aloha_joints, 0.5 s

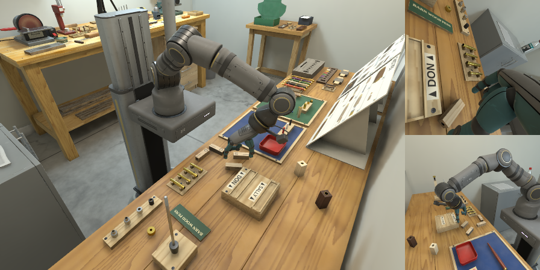R joints 28 48 38 78 138 -99 -28, 466 -91 69, -4 9 -100, -75 -66 -3, 46, tips 13 -1 105, 13 79 106, 5 36 62. Torso joints 506. Base. Camera 725 -573 552, -51 61 -60, 77 64 -1
[0.495, 0.829, 0.667, 1.355, 2.411, -1.726, -0.485, 0.57, 0.013, -0.001, 0.105, 0.013, 0.079, 0.106, 0.005, 0.036, 0.062, 0.506, 0.000, 0.000, 0.000]

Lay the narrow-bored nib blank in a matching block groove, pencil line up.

[0.512, 1.050, 0.653, 1.108, 2.536, -1.912, -0.604, 0.57, 0.013, 0.000, 0.105, 0.013, 0.079, 0.106, 0.005, 0.037, 0.062, 0.506, 0.000, 0.000, 0.000]
